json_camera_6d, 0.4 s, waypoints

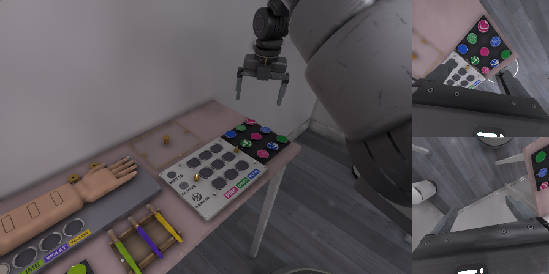R 466 -259 800, -2 78 63, -89 27 -37, 110. L 157 -116 718, -3 78 62, 97 16 -16, 110. Base. Camera 521, 2 -78 -63
{"right": {"position": [0.466, -0.259, 0.800], "rotation": [0.453, 0.569, -0.687, -0.891, 0.268, -0.365], "gripper": 0.110}, "left": {"position": [0.157, -0.116, 0.718], "rotation": [0.222, -0.605, 0.765, 0.975, 0.159, -0.157], "gripper": 0.110}, "base": [0.000, 0.000, 0.000]}

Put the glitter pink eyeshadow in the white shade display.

{"right": {"position": [0.465, -0.258, 0.800], "rotation": [0.453, 0.568, -0.687, -0.891, 0.269, -0.365], "gripper": 0.110}, "left": {"position": [0.179, -0.104, 0.733], "rotation": [0.689, -0.443, 0.574, 0.725, 0.448, -0.524], "gripper": 0.110}, "base": [0.000, 0.000, 0.000]}
